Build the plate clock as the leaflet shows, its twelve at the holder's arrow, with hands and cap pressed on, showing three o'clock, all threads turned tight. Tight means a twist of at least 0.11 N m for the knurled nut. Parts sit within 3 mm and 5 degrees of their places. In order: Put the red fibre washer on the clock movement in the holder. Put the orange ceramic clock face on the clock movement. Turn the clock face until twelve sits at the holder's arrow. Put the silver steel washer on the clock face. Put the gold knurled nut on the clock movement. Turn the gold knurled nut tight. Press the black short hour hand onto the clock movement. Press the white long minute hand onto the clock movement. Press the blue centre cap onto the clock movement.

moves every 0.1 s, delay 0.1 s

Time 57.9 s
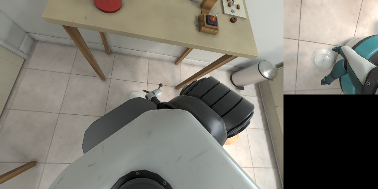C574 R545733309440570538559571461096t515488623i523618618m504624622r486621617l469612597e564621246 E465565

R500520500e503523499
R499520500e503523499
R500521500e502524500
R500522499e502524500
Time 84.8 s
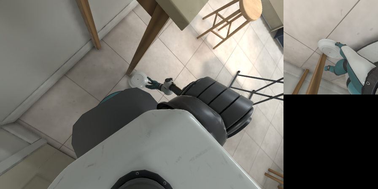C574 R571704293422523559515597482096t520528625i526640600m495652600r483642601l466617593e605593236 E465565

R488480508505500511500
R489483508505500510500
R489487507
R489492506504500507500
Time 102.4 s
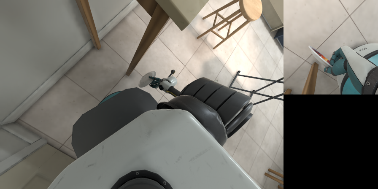C574 R577698290431560540549580464000t518524627i521538591m504537604r490539606l472577609e610586228 E465565

Rm500489489r500498499
hold
hold
R502497501502497498500
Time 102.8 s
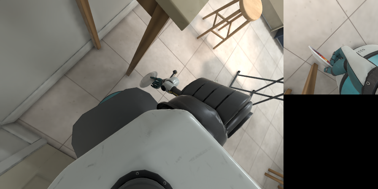C574 R579697290431560540548580464000t519523627i522538591m505536604r490537605l472577609e611585229 E465565

R504495503504494496500
R507493505506489493500
R509492507508486491500
R510491508509484490500
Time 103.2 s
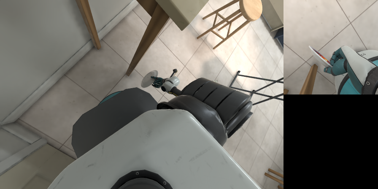C574 R581696292431564535559577476000t519523627i522538591m505536604r490537605l472577609e611584229 E465565

R509490508508484489500
R508490508508484489500
R507490508508484489500
R507489507508484489500
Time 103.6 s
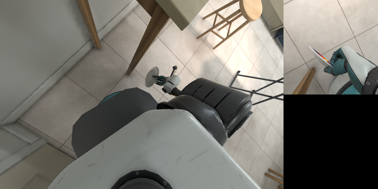C574 R585693295434570527573568499000t519523627i522538591m505536604r490537605l472577609e612583228 E465565

R506489507507484488500
R506489506507484488500
R506489506507485488500
R506488505507485487500
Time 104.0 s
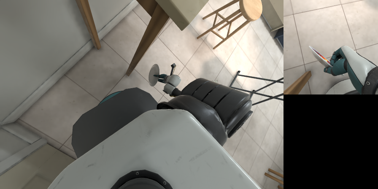C574 R587690297442579520581554522000t519523627i522538591m505536604r490537605l472577609e613581228 E465565

R505487506506485487500
R504487505506485487500
R504487505506485487500
R505487504506485486500
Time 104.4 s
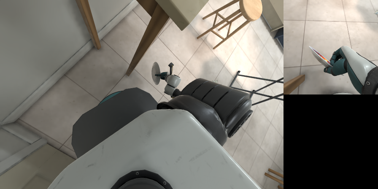C574 R590686299453587515583537543000t519523627i522538591m505536604r490537605l472577609e614580227 E465565

R505486505506485486500
R505485505507486486500
R505484505507487485500
R505483504507487485500
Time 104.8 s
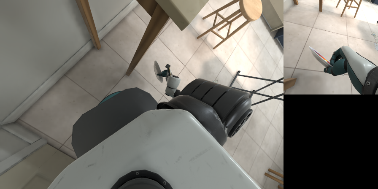C574 R592682301468594515578517561000t519523627i522537591m505536604r490537605l472577609e615578227 E465565

R505482505507488484500
R505481505507488484500
R505480505508489484500
R505479505508490483500
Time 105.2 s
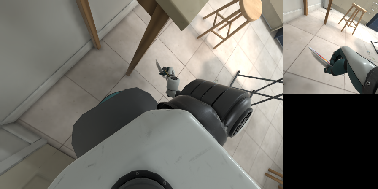C574 R595675304487597520567494574000t519522627i522537591m505536604r490537605l472577609e616575227 E465565

R505477505509491483500
R505475505510492483500
R505473504511492483500
R505471504511493483500
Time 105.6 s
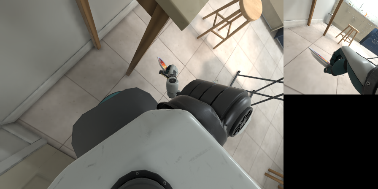C574 R598667306507595531554470579000t518522627i522537591m505536604r490537605l472577609e617573226 E465565

R505469504512495483500
R506466503513496483500
R506464502514497484500
R506461501515498484500
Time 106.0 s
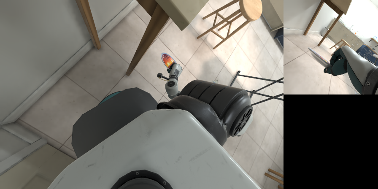C574 R601654308525585547540447575000t518522627i522537591m505535604r490537605l472577609e618570226 E465565

R505460499516500485500
R506459497517502486500
R506458495517503487500m502500493r500500499
R507457492518504487500m503501493
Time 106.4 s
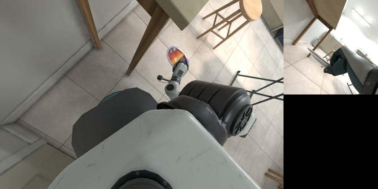C574 R604638308540567562528426561000t518521627i521537591m505536603r490537605l472577609e619568225 E465565

R507458491518504488500
R506465491515504491500m503498491r500499498
R504474492511503494500m501495489r500497497
R502485495507502497500m498492489r500496496
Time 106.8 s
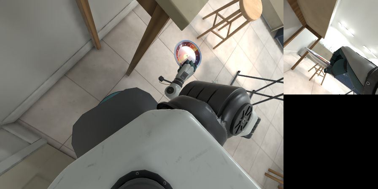C574 R607624306551549571521413545001t517522627i521537591m507539597r490538604l472577609e620566225 E465565

hold
Rm497494503r500499500
Rm497493502r501500501
Rm498491500r501501502
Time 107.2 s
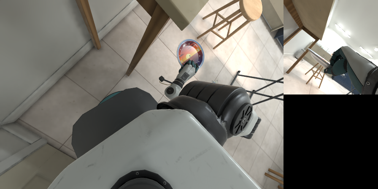C574 R607623305552546572521412542001t517521627i521537592m504536601r490537604l472577609e620566225 E465565

Rm500491498r501500502
Rm503491493r500500501
R500497499m504492488r499500500
R499494499e499500499
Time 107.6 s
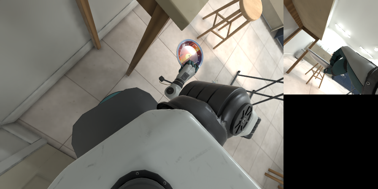C574 R607623305552546572521412542001t518520627i521536592m506534604r490537605l472577609e620566225 E465565

R499490500e500496498
R499486500e500493496
R500483499e500491494
R500480499e499489492
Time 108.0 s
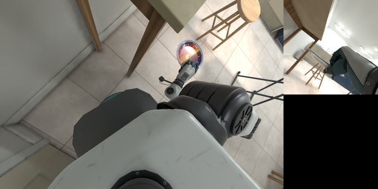C575 R605624309551546572521412542001t518520627i521536592m506535602r490537605l472577609e619568227 E465565

R500477499501500499500e499487490
R500474499e499485491
R499471499e501481493
R499469499501500500500e503479495
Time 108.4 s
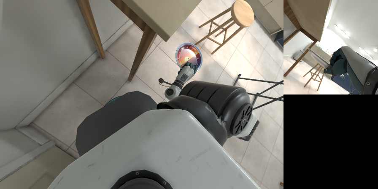C576 R600628316550546573519411542001t518520627i521536592m506535602r490537605l472577609e615575232 E465565

R500473499e501482494
R500474499e500483493
R500476499e499484492
R499475499e499484493
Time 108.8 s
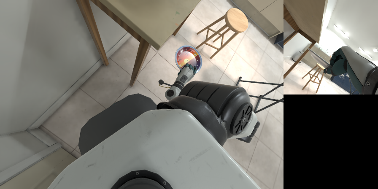C575 R596630323549546574520411542001t518520627i521536592m506535602r490537605l472577609e612580236 E465565

R499475500e500483494
R499474500e500482494
R499475499e500482494
R499476499e500483494
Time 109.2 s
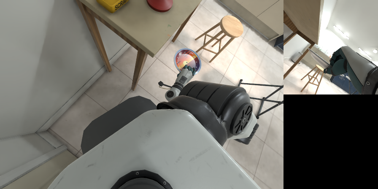C574 R591633330548546575519411542001t518520627i521536592m506535602r490537605l472577609e609585239 E465565

R500479499e499485494
R500477499e500483495
R499476499e500482496
R499475499e501482496
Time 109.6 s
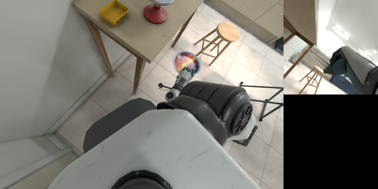C573 R588635334548546575519411542001t518520627i521536592m506535602r490537605l472577609e605589242 E465565

R499476499e500483496
R499479499e499484496
R499479500e499484496
R499478500e499483497
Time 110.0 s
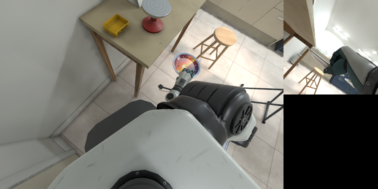C571 R585637339548546575519411542001t518520627i521536592m506535602r490537605l472577609e602592245 E465565

R499475500e500481497
R499474499e501480497
R499475499e501480498
R499478500e500483497
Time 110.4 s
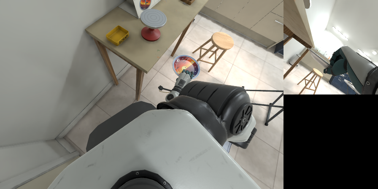C570 R582638343547546575519411542001t518520627i521536592m506535602r490537605l472577609e600595248 E465565

R499477500e500482498
R499477500e500481498
R499477499e500481498
R499477499e501481498
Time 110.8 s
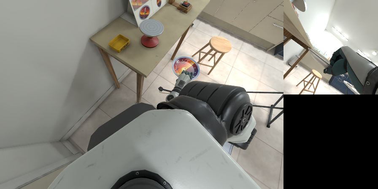C568 R579640346547546575518411542001t518520627i521536592m506535602r490537605l472577609e597597250 E465565

R499478500e500482498
R499477500e500481498
R498476500500500499500e500480498
R498475500e501479499
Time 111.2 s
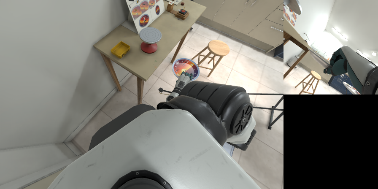C567 R577640349547546575518411542001t518520627i521536592m506535602r490537605l472577609e595599252 E465565

R499476500e500480499
R499477499e500479499
R499476500501500499500e500479499
R499475500e501478499
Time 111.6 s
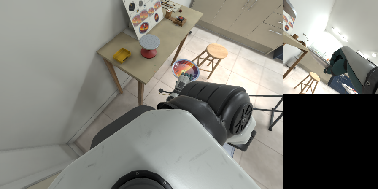C566 R576641351547546575518411543001t518520627i521536592m506535602r490537605l472577609e594601253 E465565

R498475500e501478500
R498476500e501479499
R498477500e500479499
R499478500e499479499
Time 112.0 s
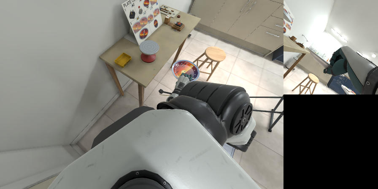C565 R575641353547546575518411543001t518520627i521536592m506535602r490537605l472577609e592602254 E465565

R499479500e498479499
R498483500e497482499
R498486500500500499500e498486499
R498491500e500491500
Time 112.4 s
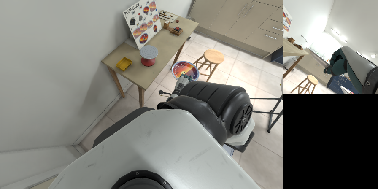C565 R574644354548546575518411543001t518520627i521536592m506535602r490537605l472577609e590603255 E465565

R499494500e501495501
hold
hold
hold
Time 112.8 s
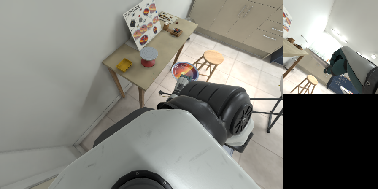C565 R574644354548546575517411543001t518520627i521536592m506535602r490537605l472577609e590604255 E465565

hold
B500499500
B499496501
B499493502
B499491504
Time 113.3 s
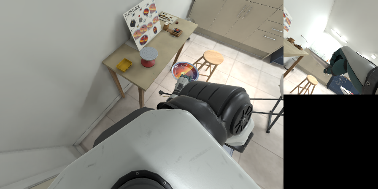C565 R574644354548546575517411543001t518520627i521536592m506535602r490537605l472577609e591603255 E465565

B498489505
B498486505
B497483506
B497480507
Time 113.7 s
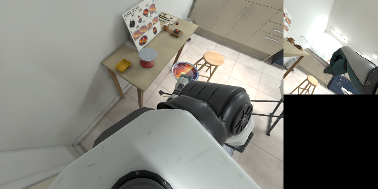C565 R574644354548546575517411543001t518520627i521536592m506535602r490537605l472577609e591603255 E465565

B496478508
B497476509
R498497500 B496473510
B496471510
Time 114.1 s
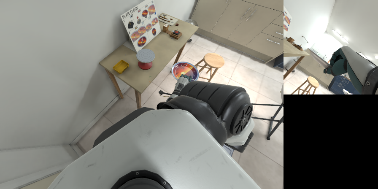C565 R574644354548546575517411543001t518520627i521536592m506535602r490537605l472577609e590603255 E465565

B495468511
B495467512
B495465513
B495463513
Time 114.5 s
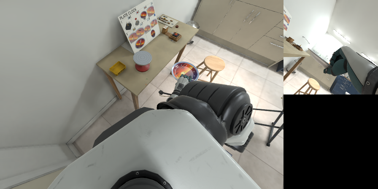C565 R574644354548546575517411543001t518520627i521536592m506535602r490537605l472577609e590603255 E465565

B494461514
B494460515
B494458515
B494456515
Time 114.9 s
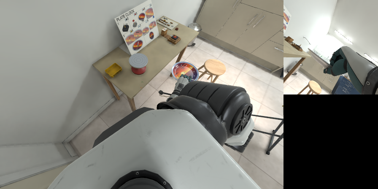C565 R574644354548546575517411543001t518520627i521536592m506535602r490537605l472577609e590603255 E465565

B493455516
B493454517
B493453517
B493452517
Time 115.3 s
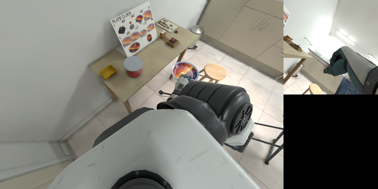C565 R574644354548546575517411543001t518520627i521536592m506535602r490537605l472577609e590603255 E465565

B493451518
B493451518
B493450518
B493450518
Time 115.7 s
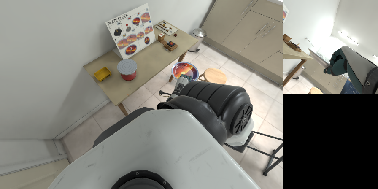C565 R574644354548546575517411543001t518520627i521536592m506535602r490537605l472577609e590603255 E465565

B493449519
B493449518
B493450518
B493450518
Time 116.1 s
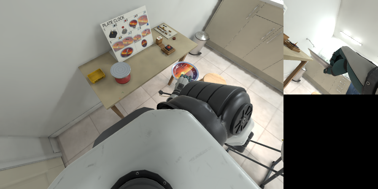C565 R574644354548546575517411543001t518520627i521536592m506535602r490537605l472577609e590603255 E465565

B493450519
B493451518
B493451517
B493452517
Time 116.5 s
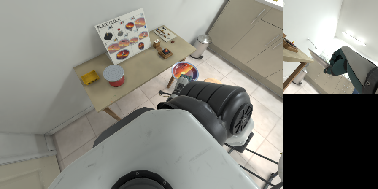C565 R574644354548546575517411543001t518520627i521536592m506535602r490537605l472577609e590603255 E465565

B493453517
B493455517
B494456516
B494457515
